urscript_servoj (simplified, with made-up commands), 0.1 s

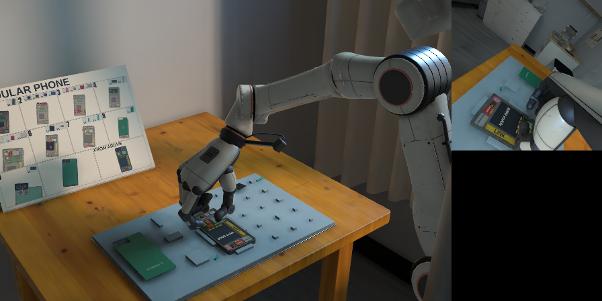R joints -18 17 101 21 78 -128, 498 295 785, -1 3 -100, -25 97 3, 16, tips 25 40 155, 25 93 157, 9 62 105, -14 56 94, -31 55 85. Torso joints 283. Camera -494 671 1511, 82 -35 -45, -39 -92 0
servoj([-0.3173, 0.2918, 1.7687, 0.3661, 1.3676, -2.2360])
rq_move(226)
set_thumb([0.025, 0.040, 0.155])
set_index([0.025, 0.093, 0.157])
set_middle([0.009, 0.062, 0.105])
set_ring([-0.014, 0.056, 0.094])
set_little([-0.031, 0.055, 0.085])
set_torso([0.283])

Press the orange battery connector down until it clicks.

servoj([-0.3272, 0.3232, 1.7500, 0.4021, 1.3547, -2.2464])
set_thumb([0.024, 0.041, 0.155])
set_index([0.024, 0.093, 0.157])
set_middle([0.009, 0.062, 0.106])
set_ring([-0.014, 0.057, 0.094])
set_little([-0.030, 0.055, 0.085])
